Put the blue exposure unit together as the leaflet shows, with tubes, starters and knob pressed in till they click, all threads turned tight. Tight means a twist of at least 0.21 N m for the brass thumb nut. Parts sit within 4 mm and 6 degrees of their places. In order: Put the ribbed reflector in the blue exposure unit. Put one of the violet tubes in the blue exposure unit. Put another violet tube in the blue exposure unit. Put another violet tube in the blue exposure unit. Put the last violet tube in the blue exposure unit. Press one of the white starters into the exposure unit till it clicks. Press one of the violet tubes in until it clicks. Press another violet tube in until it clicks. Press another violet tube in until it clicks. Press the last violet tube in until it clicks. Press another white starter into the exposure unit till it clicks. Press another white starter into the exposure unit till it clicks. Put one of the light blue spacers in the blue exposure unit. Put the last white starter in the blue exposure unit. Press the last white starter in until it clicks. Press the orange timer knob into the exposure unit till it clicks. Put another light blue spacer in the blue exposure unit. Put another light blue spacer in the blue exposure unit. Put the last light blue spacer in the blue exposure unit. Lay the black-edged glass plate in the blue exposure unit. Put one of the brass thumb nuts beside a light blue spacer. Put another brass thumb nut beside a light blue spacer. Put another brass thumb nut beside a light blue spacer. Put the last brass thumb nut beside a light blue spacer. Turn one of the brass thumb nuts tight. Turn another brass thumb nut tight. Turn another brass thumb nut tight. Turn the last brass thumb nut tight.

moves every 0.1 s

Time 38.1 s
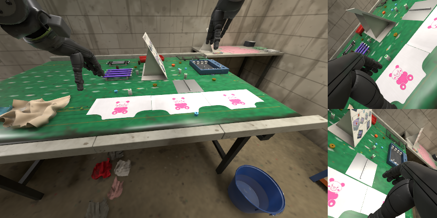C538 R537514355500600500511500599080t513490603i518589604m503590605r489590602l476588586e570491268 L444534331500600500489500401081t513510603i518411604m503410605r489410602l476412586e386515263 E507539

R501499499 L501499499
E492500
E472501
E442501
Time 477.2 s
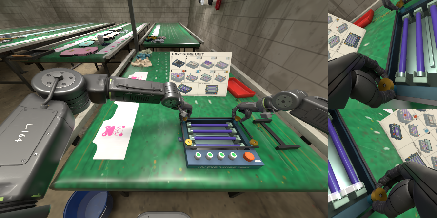C542 R591601348500600500455500589019t510523604i520553605m505555605r492533550l482533545e626555258 L524601348500600500420500440019t517476604i519444605m504446604r492466550l482467545e436539311 E500542

R500498500500523500500r500501498l500501498 L500499499501523499500t497473489r500500498l500500498e496513502
R500498500500520500500 L500499499501520500500
R500498500501516500500 L500499498501516500500
R501498500501513500500t508528489r499501499l500501499 L500499499500513500500t495473489r500499499l500499499
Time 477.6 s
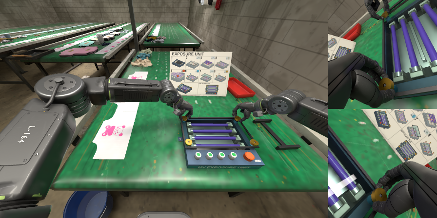C542 R591601348500600500476500597019t510523604i520553605m506555605r492534548l482534544e626555257 L524601348500600500409500459019t517476604i519444605m505446604r492466549l482467544e435543311 E500542

R501498500500511500500 L500499498500511500500
R501498500500509500500 L500499498500509500500
R500498499500507500500 L500499498500507500500t494473489r499499499l500499499
R500498499500505499500t508529488m499486494r500501499 L500499499500506500500
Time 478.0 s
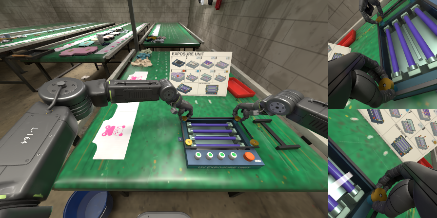C542 R591601348500600500486500599019t510523604i521553605m506555605r491535548l482535543e626555257 L524601348500600500405500468019t517476604i519444605m505446604r492465548l482465543e435545311 E500542

R501498499500504499500 Lt493473489
R501498499500504499500 L500499498500504500500
R501498500500504500500t509529488m499486493 L500499498500504500500
R501498500500504500500 Lt491473489m500510496r500499500
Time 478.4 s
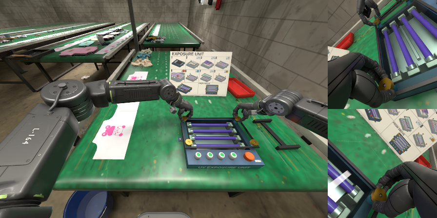C542 R591601348500600500490500599019t511523604i521553605m506555605r491536547l482535543e626555257 L524601348500600500404500472019t517476604i519445605m505446604r491465547l482465543e435547312 E500542

L500499498500503500500
R500498499500503500500 L500499499500504500500
R500498499500503500500
R500498499500504500500 L500499499500504500500
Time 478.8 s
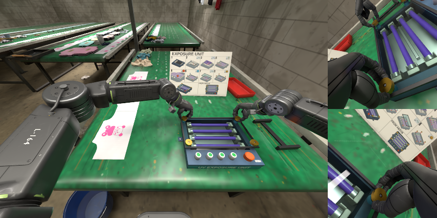C542 R591601348500600500493500600019t511523604i521553605m506555605r491536547l482535543e626555257 L524601348500600500403500476017t506475603i520445605m505447604r491464547l482465542e435548312 E500542

R501498499501504499500t509529488 L500499497500503500500t502475491
R501498499501504499500 L500499497500504500500t504475491
R501498499500507500500 L500499497500507500500
R501498499500510500500 L500499497500510500500
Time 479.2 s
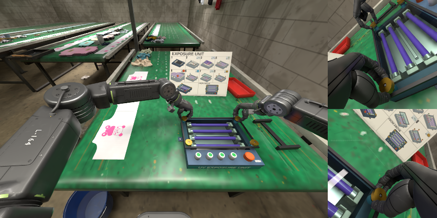C542 R591601348500600500498500600019t512523604i521553605m506555605r491536547l482535543e626555257 L524601348500600500402500481017t507475604i520444605m505447604r491464547l482465542e435549312 E500542

R500498499500510500500e499496505 L500499497500510500500e503508500
R500498499500508500500 L500499497500508500500t504475490i499513495
R501498499500506500500 L500499497500506500500
R501498499500505499500 L500499497500505501500
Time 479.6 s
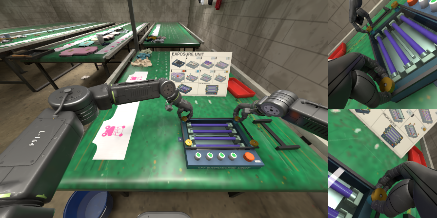C542 R591601348500600500507500600019t512523604i520553605m506555605r491536547l482535543e626555258 L524601348501600500401501489018t509475604i520444605m505447604r491464547l482465542e436551312 E500542

R501498499500505499500 L500499496500505501500
R501498499500505500500 L501499496500505500500
R501498499500505500500t509529488 L501499496500505500500
R501498499500506500500 L500499496500505500500t503475489i498515495m500508496
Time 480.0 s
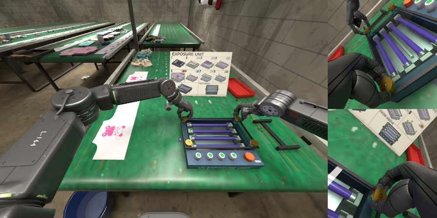C542 R591601348500600500512500599019t512523604i520552605m506555605r491536547l482535543e626555258 L524601348500600500400500494018t510475604i520444605m505447604r491464547l482465542e436552312 E500542

R501498499501506499500 L500499496500505500500
R501498499501505499500 L501499496500506500500
R501498499500505499500 L501499496500506500500
R501498499500505500500 L500499496500506501500
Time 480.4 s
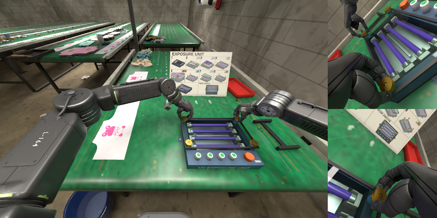C542 R591601348500600500517500599019t513523604i521552605m506556605r491536547l482535543e626555259 L524601349501600500400501500018t511476604i520443605m504448604r491464547l482465542e437554312 E500542

R501498499500506500500 L500499496500505501500
R501498499500505500500 L500499495500505500500
R501498499500505500500 L500499495500505500500
R501498498500505500500t510530487 L500499495500505500500
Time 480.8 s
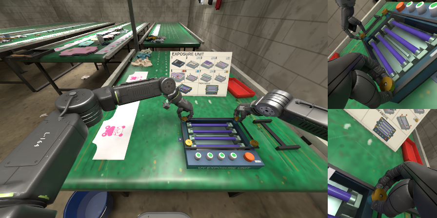C542 R591601348500600500521500598019t512523604i521552605m506556605r491536547l482535543e625555260 L524601348501600500400501504018t511476604i520443605m504448604r491464547l482465542e438554312 E500542

R501498498500506500500 L500499495500505501500
R501498498500506499500 L500499495500505501500
R501498499500506499500 L500499495500506500500
R501498499500505499500 L500499495499506500500
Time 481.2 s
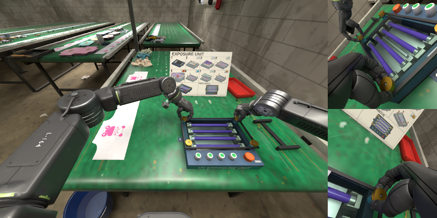C542 R591601348500600500527500596019t513523604i521552605m506556605r491536547l482535543e625555260 L524601348501600501400501510018t512476604i520443605m504448604r491464547l482465542e439555312 E500542

R501498498501505500500 L500499495499506500500
R501498498501505500500 L500499495500505501500
R501498498500506500500 L500499495500505501500
R501498499500506499500 L500499495500505501500
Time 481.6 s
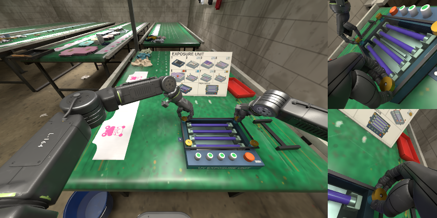C542 R591601348500600500532500595019t513523604i521552605m506556605r491536547l482535543e625555261 L524601348500600500401500515018t512476604i520443605m504448604r491464547l482465542e440556312 E500542

R501498499500506499500 L500499495500506500500t502474490i498516494m501507497
R501498498500505500500 L500499495500506500500
R501498498500505500500 L500499495500506500500
R501498498500506500500 L500499495500505501500
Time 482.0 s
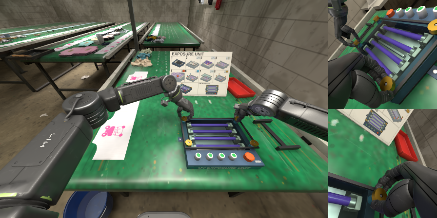C542 R591601348500600500537500593019t513523604i521552605m506556605r491536547l482535543e625555261 L524601348501600500402501520018t514476604i520443605m505448604r491464547l482465542e441556312 E500542

R501498498500506500500 L500499495500505501500
R501498498500506499500 L500499495499506500500t499474490m500506498
R501498498500506499500t510529487m498484493 L499499494499506500500
R501498498500505499500 L499499494499506500500
